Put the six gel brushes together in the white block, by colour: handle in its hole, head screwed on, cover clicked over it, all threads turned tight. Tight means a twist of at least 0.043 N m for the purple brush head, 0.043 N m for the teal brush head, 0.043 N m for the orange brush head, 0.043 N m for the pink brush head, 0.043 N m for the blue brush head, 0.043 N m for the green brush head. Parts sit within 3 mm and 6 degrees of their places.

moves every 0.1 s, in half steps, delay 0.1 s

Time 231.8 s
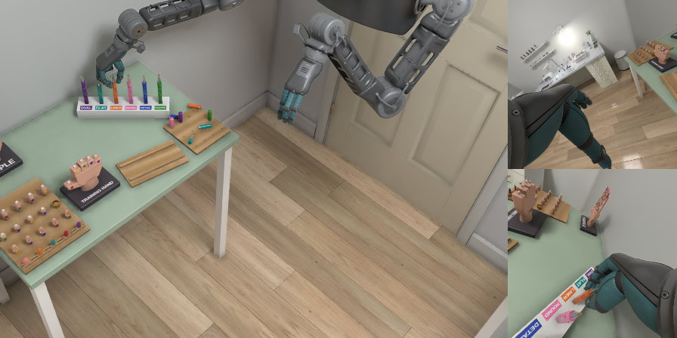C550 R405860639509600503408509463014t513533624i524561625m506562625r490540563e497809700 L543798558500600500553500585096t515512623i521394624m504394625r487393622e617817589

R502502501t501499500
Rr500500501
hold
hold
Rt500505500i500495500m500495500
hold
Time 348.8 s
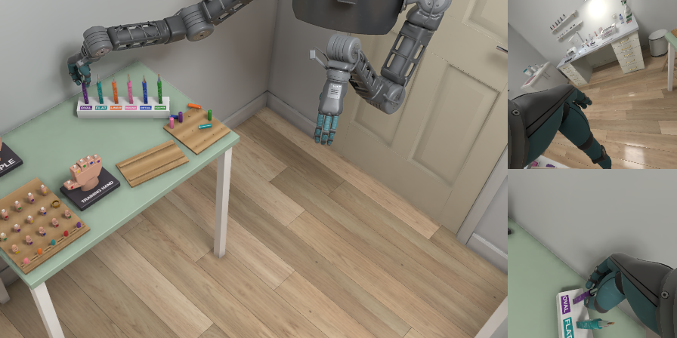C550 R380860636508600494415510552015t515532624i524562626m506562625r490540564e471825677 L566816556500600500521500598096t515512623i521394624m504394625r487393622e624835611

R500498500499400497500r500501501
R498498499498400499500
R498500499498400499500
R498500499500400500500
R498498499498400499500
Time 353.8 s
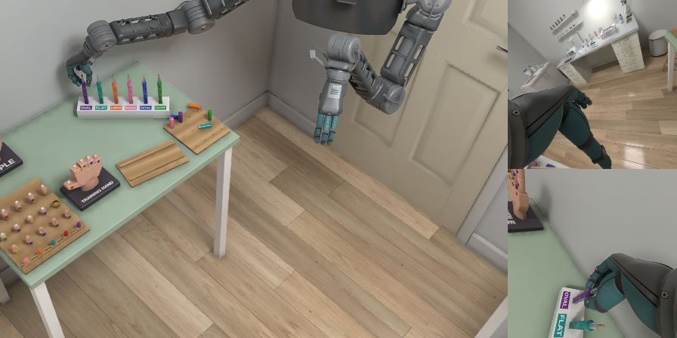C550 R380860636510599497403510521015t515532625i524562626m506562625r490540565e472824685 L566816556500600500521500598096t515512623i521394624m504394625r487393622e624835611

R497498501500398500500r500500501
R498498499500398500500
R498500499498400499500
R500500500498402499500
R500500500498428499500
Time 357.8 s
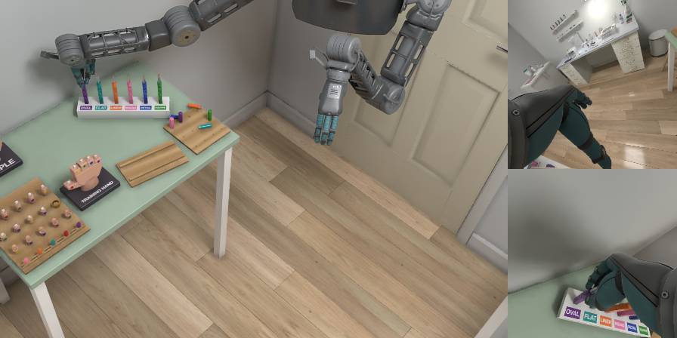C550 R380860636498599488508512599010t515535624i524561625m506560625r490543555e462810651 L566816556500600500521500598096t515512623i521394624m504394625r487393622e624835611

R500500500500400500500t500498500i500501500r500499502
R500500500500400500500t500498500r500499505
R500500500500400500500r500498507
R498500499500398500500r500498506
R498500499500398500500r500499505e519508585
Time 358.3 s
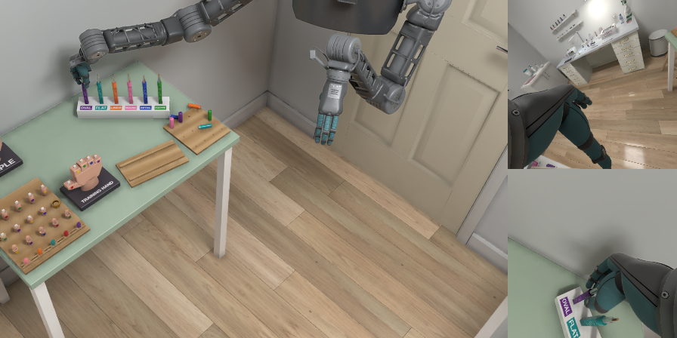C550 R380860636507599492428511569015t515532624i524562625m506562625r490541561e469823673 L566816556500600500521500598096t515512623i521394624m504394625r487393622e624835611

R500500500500400500500r500500504
R500498500500400500500
R500498500498400499500
R498500499498400499500
R498500499500400500500
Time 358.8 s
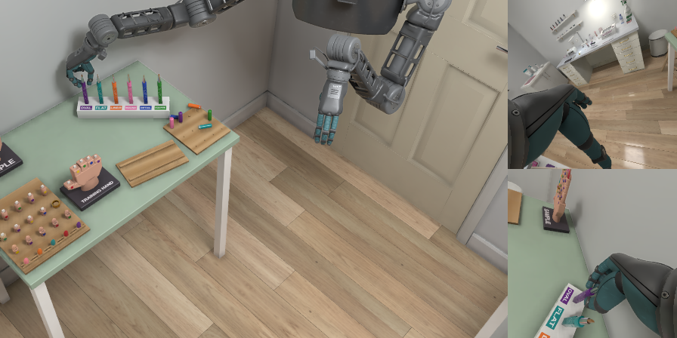C550 R381860636510599501402510485015t515532624i524562625m506562625r490541566e473823692 L566816556500600500521500598096t515512623i521394624m504394625r487393622e624835611

R498500499500400500500
R498498499500400500500
R497498501498428499500
R499500502498466499500
R502502501
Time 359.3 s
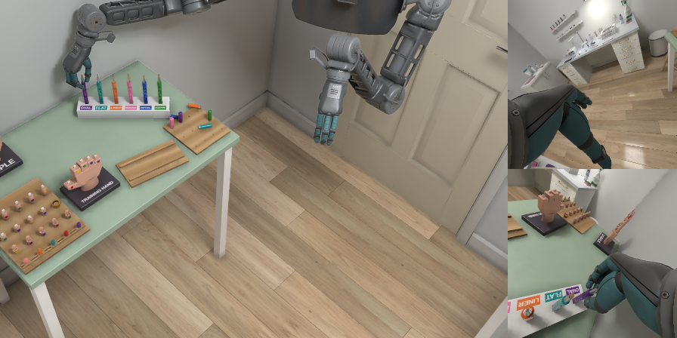C550 R380860636506600507439509421015t515532624i524562625m506562625r490541566e469815697 L566816556500600500521500598096t515512623i521394624m504394625r487393622e624835611

hold
Rt500502500i500498500m500498500
Rt500505500i500496500m500496500
R501502498500502500500i500496500
R501502498500506500500t500501500i499500500m500500501
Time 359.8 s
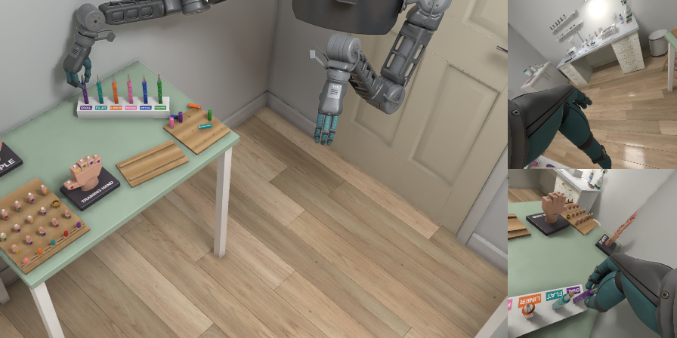C550 R380860636506600507440509421010t515534624i524560625m506559625r490541566e468815697 L566816556500600500521500598096t515512623i521394624m504394625r487393622e624835611

R500500500500510500500t501504498i499498499m500499499r500500499
R500500500500536500500t501509497i499496499m500497498r500500497
R500500500500570500500t501510497m500495498
R500502500500594500500i499495498r500500497
R500500500500600500500i499495498r500500497
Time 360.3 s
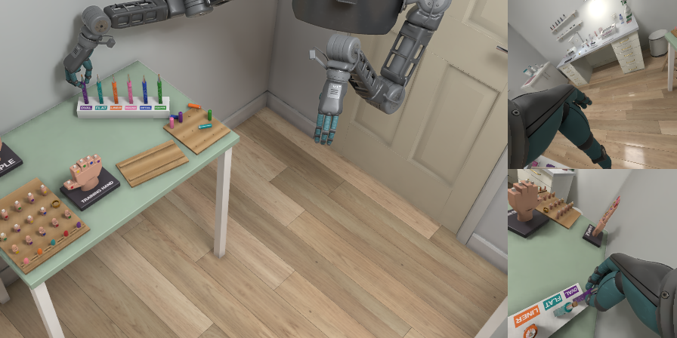C550 R380860636509600505416510446007t515537623i524559625m507559625r490541563e471818697 L566816556500600500521500598096t515512623i521394624m504394625r487393622e624835611

R498500499500602500500t501509497m499495498
R498500499500602500500r500500497
R500500500500600500500r500501497
R499500502502600501500
R499500502502602501500r500501497e479496428
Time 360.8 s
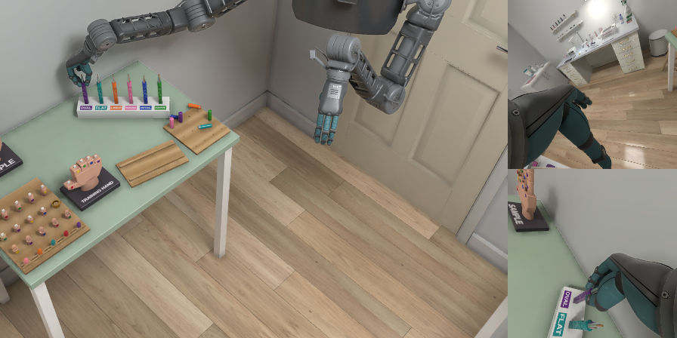C550 R380860636510599495406511532006t515537623i523558625m506558625r490541559e472823687 L566816556500600500521500598096t515512623i521394624m504394625r487393622e624835611

R499498502500602500500
R499498502500600500500
R500500500500600500500r500501499
R500500500500600500500
R502498501500600500500
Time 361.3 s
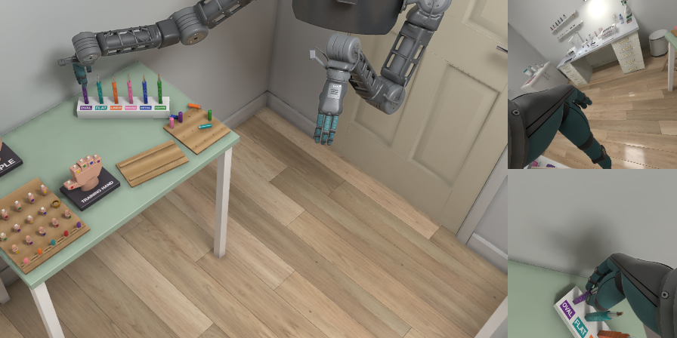C550 R380860637503599489467512594006t515537623i523558625m506558625r490542556e467820666 L566816556500600500521500598096t515512623i521394624m504394625r487393622e624835611

R502498501502594501500
R500498500502584501500
R500500500500572500500
R500500500500544500500
Rt503505499i500497500m500497499
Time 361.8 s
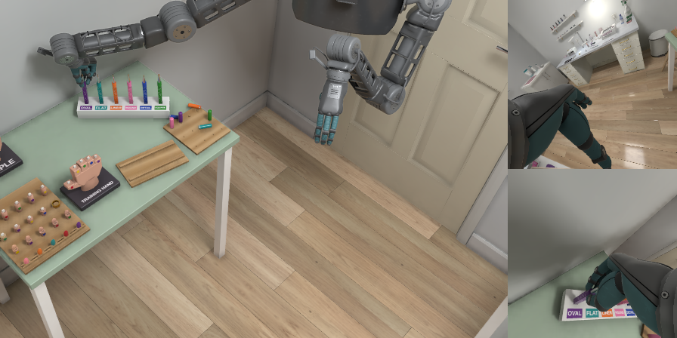C550 R380860637495599489540512591006t513537623i523558625m506558625r490543556e459803648 L566816556500600500521500598096t515512623i521394624m504394625r487393622e624835611

R502500501
Rt504505499i499497499
hold
Rt503504499i499498499m500498499
R500500500500496500500t500501500i500499500m500499500
R498500499500486500500t500499500i501501500m500502500
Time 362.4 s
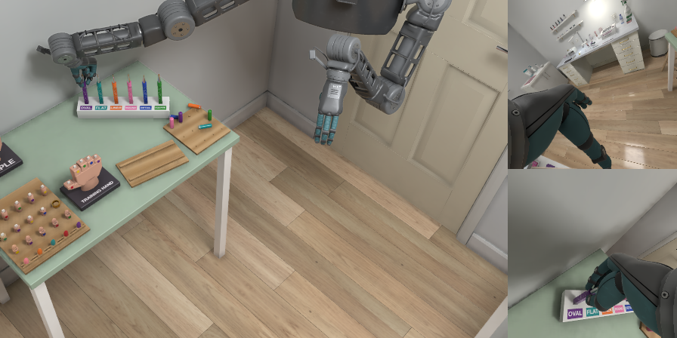C550 R380860637495599490542511590007t513536624i523558625m506558625r490543556e458801647 L566816556500600500521500598096t515512623i521394624m504394625r487393622e624835611

R498500499500458500500t500497500i500503500m500504500
R500500500501430498500i500503500
R502502501501412498500e536578568
R502502501500406500500t501499500i500502500r500499504
R500500500500404500500t501499500r500498506
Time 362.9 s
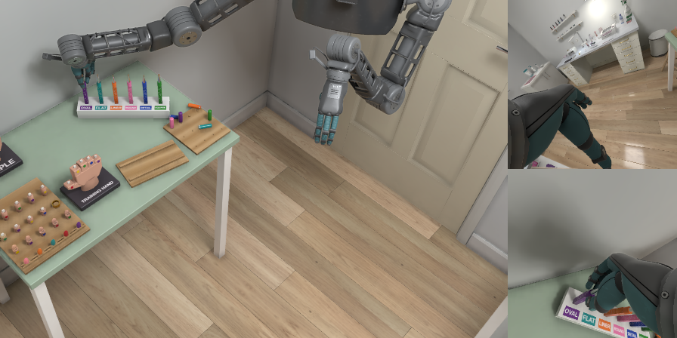C550 R380860636499599489500511599013t513533624i524561625m506562625r490543556e463814655 L566816556500600500521500598096t515512623i521394624m504394625r487393622e624835611

R500498500500404500500t502499500r500497507
R498500499500404500500r500499505
R498500499498406499500r500500504e521514586
R498500499498406499500t500499500r500500503
R500498500500404500500
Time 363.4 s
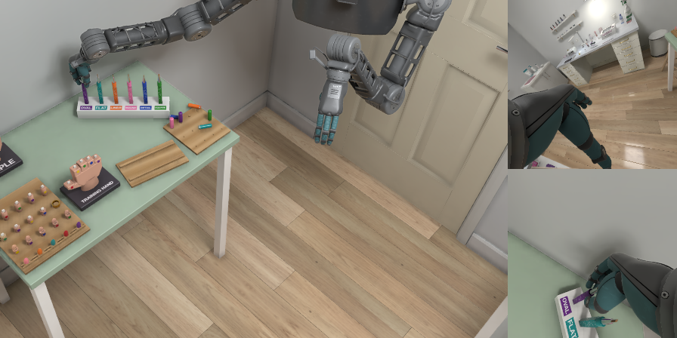C550 R380860636507599492424511564015t515532624i524562625m506562625r490540564e470823677 L566816556500600500521500598096t515512623i521394624m504394625r487393622e624835611

R500500500500404500500
R500500500500410500500
R498500499500440500500
R498498499500474500500
hold
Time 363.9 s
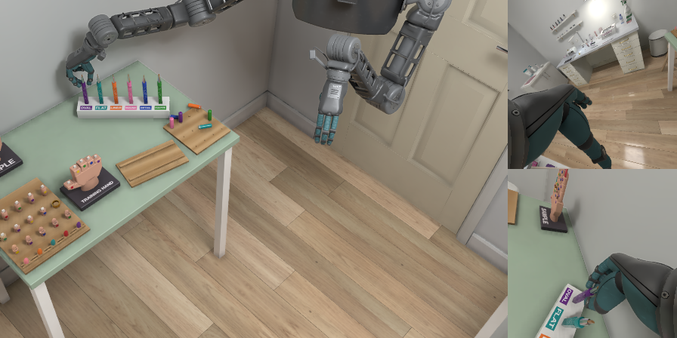C550 R380860636510600500401510494016t515531624i524562625m506562625r490540566e473822692 L566816556500600500521500598096t515512623i521394624m504394625r487393622e624835611

hold
Rt500503500i500496500m501496500
Rt500504500
Ri500495500m500496500
Rt500503500i500496500m500497500
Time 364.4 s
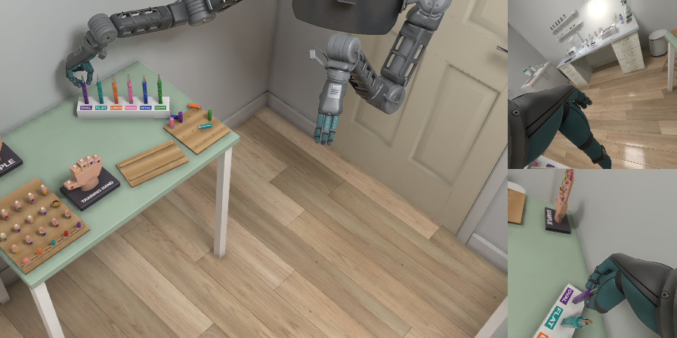C550 R380860636510600500401510491011t515533624i524560625m507559625r490540566e473822693 L566816556500600500521500598096t515512623i521394624m504394625r487393622e624835611

Ri499499500m500499500
Rt501511497i499496498m500496498r500501498
Rt502519493i498492497m499492496r500500497
Rt503521491i498490496m499491495
R500500500500502500500t503520492i498488496m499490496r500500497
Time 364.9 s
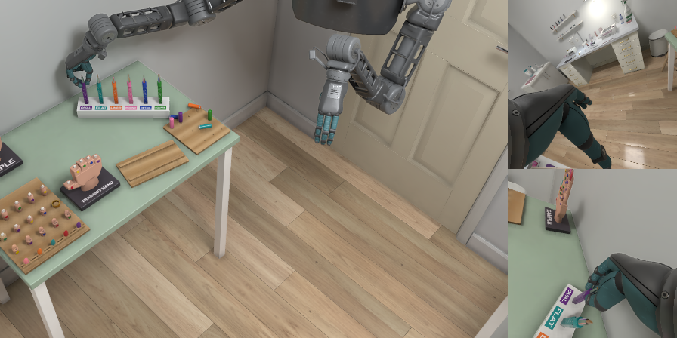C550 R380860636510600500401510492005t515537624i524558625m506557625r490540564e473822693 L566816556500600500521500598096t515512623i521394624m504394625r487393622e624835611

R500500500500522500500r500500497
R500500500500546500500
R500500500500560500500r500500497e494504469
R500500500499562502500
R500500500499558502500
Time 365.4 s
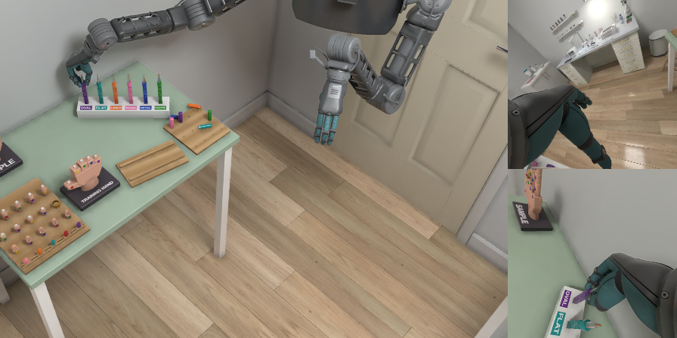C550 R380860636510599497402510518003t514538623i525557625m506555624r490540560e472823688 L566816556500600500521500598096t515512623i521394624m504394625r487393622e624835611

R500500500500556500500r500501498
R500500500500550500500
R500500500500544500500
R502500501500540500500t507519492r500501499
R500500500500536500500
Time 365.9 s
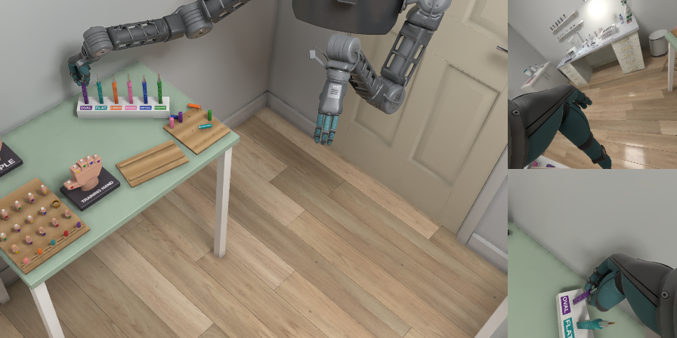C550 R380860636506600492423510564003t511538623i525555625m506556625r490541557e471824678 L566816556500600500521500598096t515512623i521394624m504394625r487393622e624835611

R500500500500532500500t509518493
R500500500501528498500m500491495r499501499
R500500500501518498500t510519493
hold
hold
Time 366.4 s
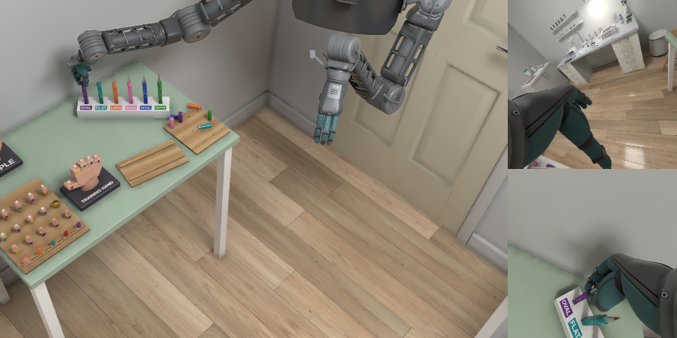C550 R380860636505600491440510580003t511538623i525556625m506556625r489543556e469822671 L566816556500600500521500598096t515512623i521394624m504394625r487393622e624835611

R500500500500496500500t509515495i497492497m500493497
R500500500498488499500t503506499i499497499m500497499
R500500500498458499500t500499500i500501500m500501500e508504543
R500502500499428497500t500497500i500503500m500503500
R501502503501410498500t500496500i500504500m500504500
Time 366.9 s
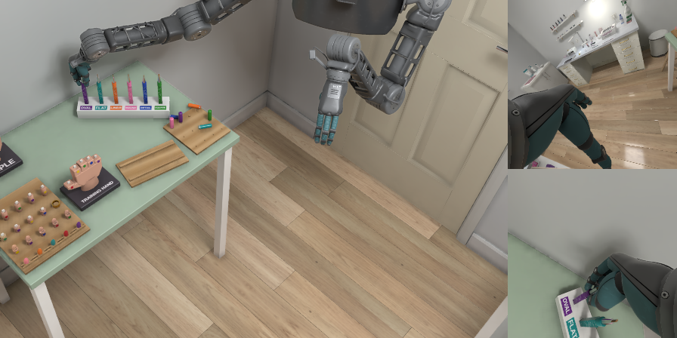C550 R380860636506599491430511571005t511537624i525557625m506556625r489543556e469823675 L566816556500600500521500598096t515512623i521394624m504394625r487393622e624835611

R502500501500414500500
R500500500499444502500t500498500
Rt502499500i500502500m500502500r500499504
Rt503499500i499501500r500499505
Rt503499501i499501500r501499505
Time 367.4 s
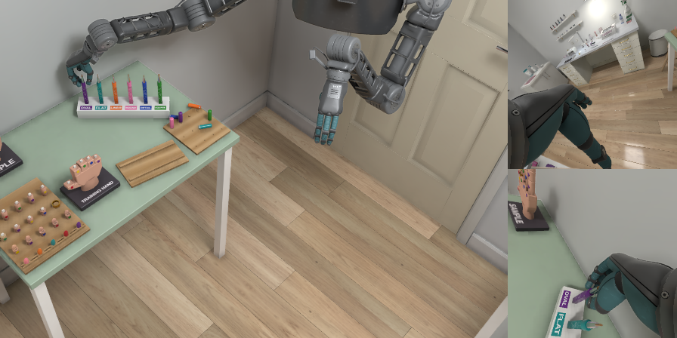C550 R380860637509600497403510522013t511533623i525561625m506561625r489542558e472823688 L566816556500600500521500598096t515512623i521394624m504394625r487393622e624835611

Rt503503501i499495500m500496500r501498507
hold
Rt501505500i500495500
Rt501505498i499498499m500499499
Rt502512496i499495498m500497498r500501498
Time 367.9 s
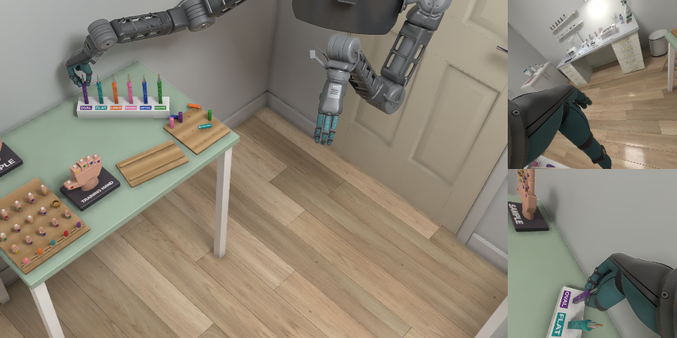C550 R380860636509599497403510523008t514535625i524558626m506558625r490540566e472823687 L566816556500600500521500598096t515512623i521394624m504394625r487393622e624835611

Rt502518493i498492496m500493496r500500497
R500500500500504500500t502518493i498490496
R500500500500524500500t501514495i498491497m499494498r500500497
R500500500500546500500t502513496i498492498m499494498r500500497
R500500500500560500500
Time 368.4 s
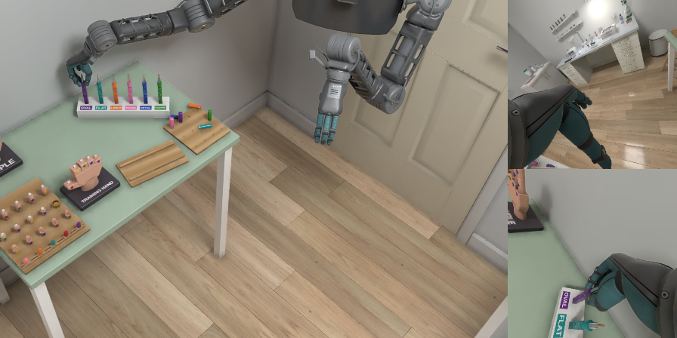C550 R380860637509599496406510533005t514537623i524557625m506558624r490540562e472824686 L566816556500600500521500598096t515512623i521394624m504394625r487393622e624835611

R500500500500562500500r500500497e485494454
R500500500500558500500
R500498500502554501500
R502498501502550501500t506513496r500501498
R500498500500544500500
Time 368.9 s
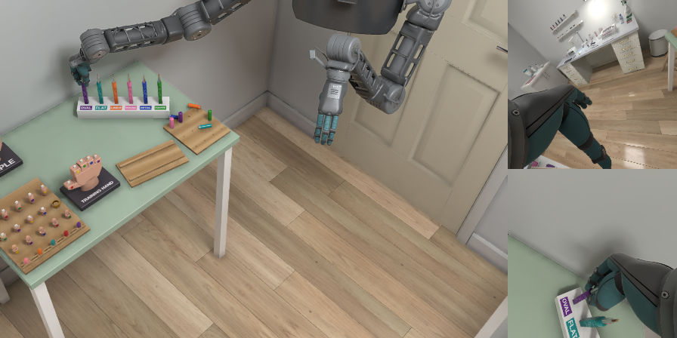C550 R380860636506599492435510576004t511538623i524557625m506557625r490540558e469823675 L566816556500600500521500598096t515512623i521394624m504394625r487393622e624835611

R500498500500538500500
R500498500500536500500t508515495i498492497m500493497r500501499
R500498500500532500500t509517494i498491496m500492496
R500498500500528500500t510519492i498490495m500490495r499501499
R500498500500516500500
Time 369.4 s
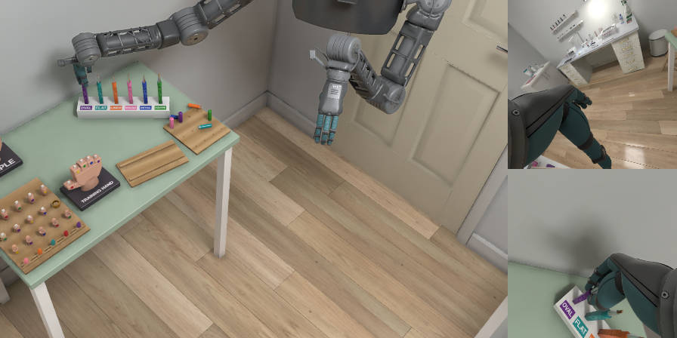C550 R380860636503599490463511592003t510538623i524556625m506557625r490542556e467820665 L566816556500600500521500598096t515512623i521394624m504394625r487393622e624835611

Rr500501499
R499498502t511518493
hold
R499498502500502500500
hold
Rt506509497i498495498m500494497
R500498500500502500500t501500500i500501500m500499500
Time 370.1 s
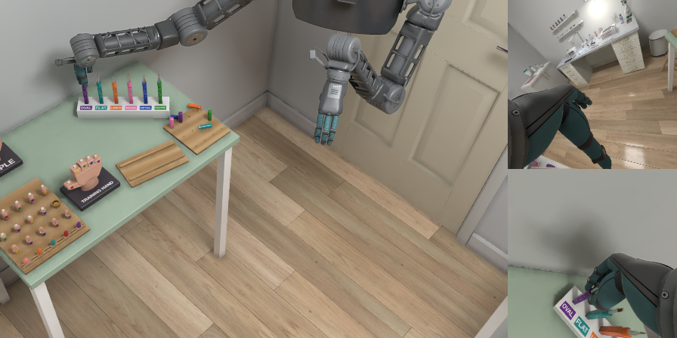C550 R380860636502599490468510594003t510539623i524556624m506558625r490543555e467819663 L566816556500600500521500598096t515512623i521394624m504394625r487393622e624835611

Rt500498500i500502500m500502500
R500496500t501496500i500504500m500504500
R500490500500498500500t501496500i500504500m500505500
R500480500
R500468500t501497500r500499503
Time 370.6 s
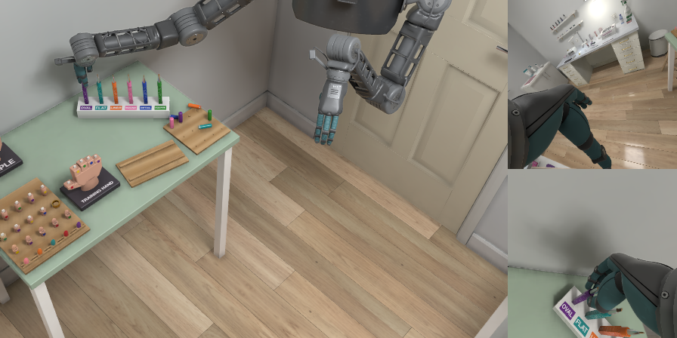C550 R380859637502599490468510594011t510535623i525560625m506561625r490543555e466819663 L566816556500600500521500598096t515512623i521394624m504394625r487393622e624835611

R500454500t503497500i499502500r500499505
R498450499t503497501r500499505
R498456499t503498501r500499505
R500470500r500499505
Rr500499505
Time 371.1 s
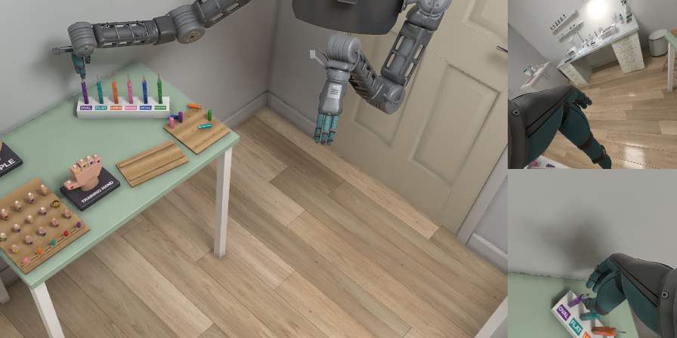C550 R380849636502599490468510594018t513530624i524563625m506563625r490542561e464817664 L566816556500600500521500598096t515512623i521394624m504394625r487393622e624835611

Rt501500500r500499503
Rr500499502
hold
R501496498e498494505 L500496500
R500482500e498482505 L500484500e500484500
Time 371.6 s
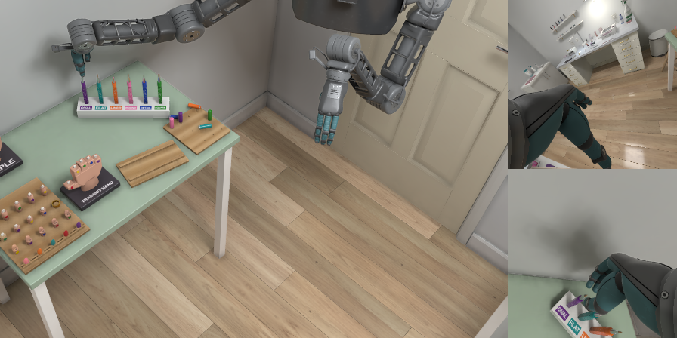C550 R380847636502599490468510594018t515530624i524563625m506563625r490540566e464816664 L566816556500600500521500598096t515512623i521394624m504394625r487393622e624835611

R500464500e498466504 L500466500e500468500
R498452499e499456502 L500452500e496454498
R498446499e497452501 L500444500e495450496
R500450500e498454499 L500448500e497452497
R500452500e500456500 L500454500e499454497
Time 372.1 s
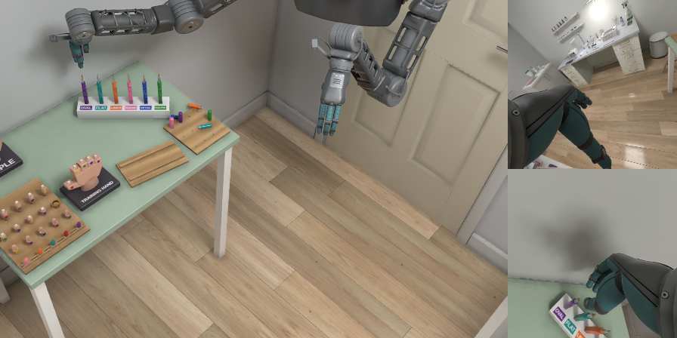C550 R380836636502599490468510594018t515530624i524563625m506563625r490540566e463808665 L566805556500600500521500598096t515512623i521394624m504394625r487393622e623826610

R500462500e502460501 L500464500e503460503
R500476500e504466500 L500478500e508468508
L500492500
hold
hold
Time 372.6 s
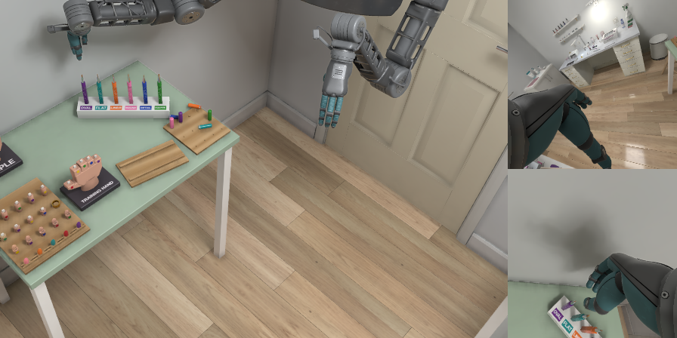C550 R380830636503599490468510594018t515530624i524563625m506563625r490540566e464799664 L566799556500600500521500598096t515512623i521394624m504394625r487393622e624817611

hold
hold
R506498501500486500500
R513496501500470500500
R518496504500460500500
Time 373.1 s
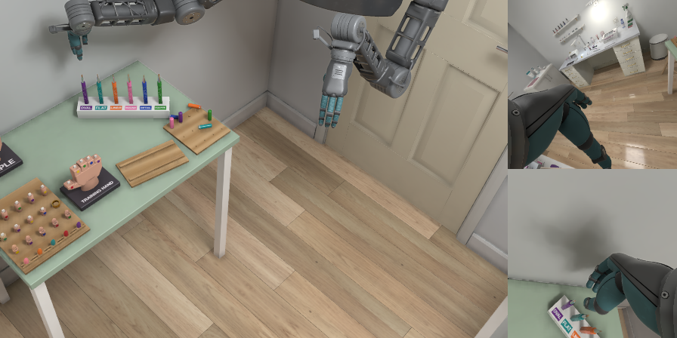C550 R381829636503599490462510592018t515530624i524563625m506563625r490540566e464800665 L566799556500600500521500598096t515512623i521394624m504394625r487393622e624818611

R519498502500460500500
R517498501500460500500
R517498501500460500500
R517498501500460500500
R517498501500460500500
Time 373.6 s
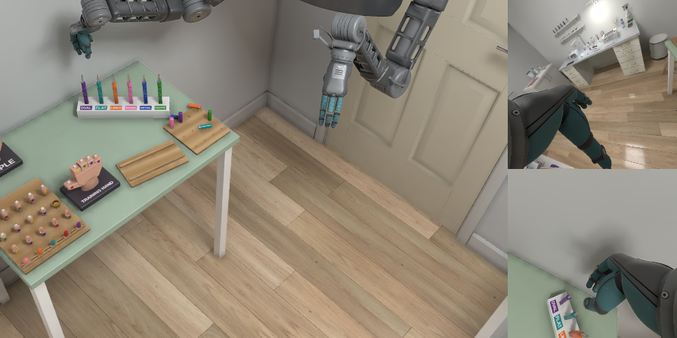C550 R386829637506600492431510572018t515530624i524563625m506563625r490540566e469805676 L566799556500600500521500598096t515512623i521394624m504394625r487393622e624818611

R517500501500460500500e517510545
R519500502500460500500
R519500502500460500500
R517500501498460499500
R518502499498460499500
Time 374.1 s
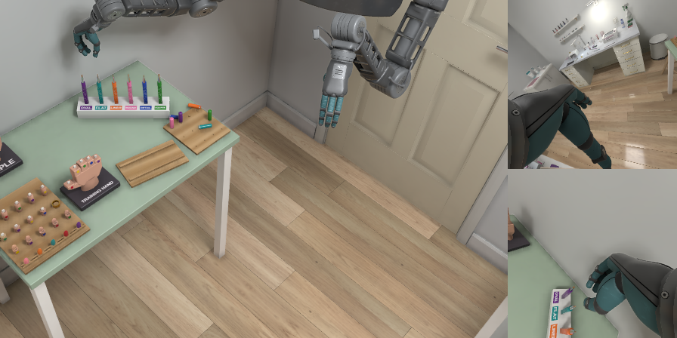C550 R391829637507600495410509543018t515530624i524563625m506563625r490540566e474808686 L566799556500600500521500598096t515512623i521394624m504394625r487393622e624818611

R519500502500460500500
R519502502500460500500
R519502502500460500500
R518502499500460500500
R518502499501460498500
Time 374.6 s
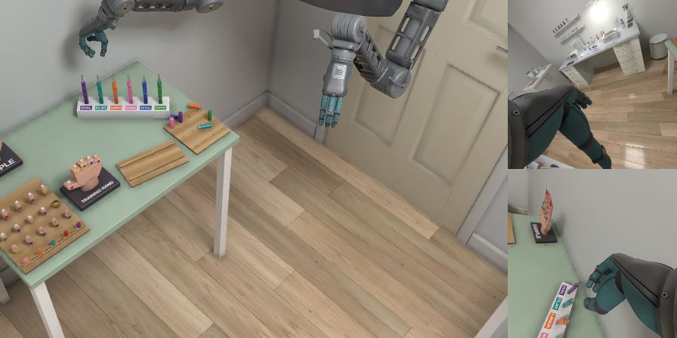C550 R396829637509600498401509508018t515530624i524563625m506563625r490540566e479809695 L566799556500600500521500598096t515512623i521394624m504394625r487393622e624818611

R519504502501460498500e512494532
R519504502500460500500
R519504502500460500500
R519504502500460500500
R517504501500460500500
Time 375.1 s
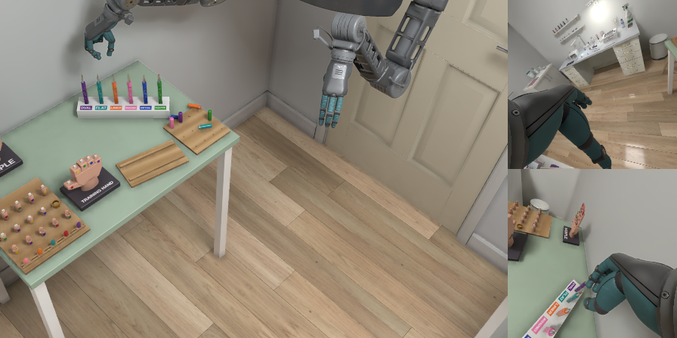C550 R400830638509600502404509472018t515530624i524563625m506563625r490540566e482808702 L566799556500600500521500598096t515512623i521394624m504394625r487393622e624818611

R519506502500460500500
R520506500498460499500
R520506500499460497500
R517508501501460498500
R517508501500460500500
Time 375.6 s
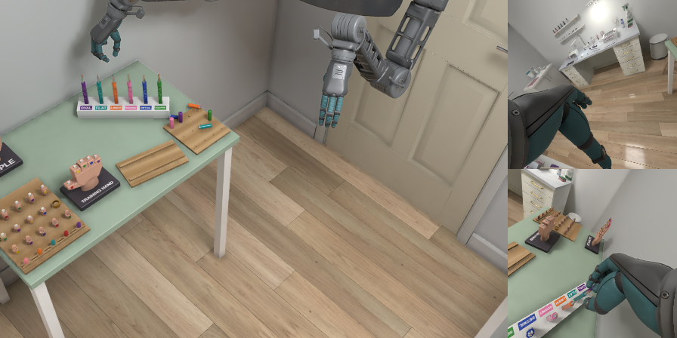C550 R405831638508600505421509440018t515530624i524563625m506563625r490540566e485807708 L566799556500600500521500598096t515512623i521394624m504394625r487393622e624818611

R519510502500460500500
R521510503500460500500 L500500500
R519510502500460500500
R519512502500460500500
R518514499500460500500
